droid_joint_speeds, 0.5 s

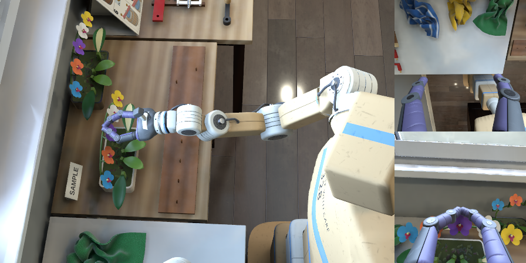R joints 31 7 -15 96 12 -50 96, 657 -258 258, 97 -3 -24, -3 -100 0, 0, tips 0 -4 145, 0 5 145. L joints 141 7 -146 60 -85 64 -150, 453 280 389, 0 0 -100, 0 -100 0, 126, tips 0 75 146, 0 -74 147. Torso joints 497. Base. Camera 322 420 1664, 6 -43 -90, -100 -3 -5

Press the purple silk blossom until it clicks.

[-0.07, -0.01, 0.01, -0.12, -0.01, 0.17, 0.01, 1.00, 0.000, -0.001, 0.000, 0.000, 0.000, 0.000, -0.02, -0.03, -0.05, -0.04, 0.02, 0.04, -0.02, 0.00, 0.000, 0.000, 0.000, 0.000, 0.000, 0.000, -0.001, 0.000, 0.000, 0.000]
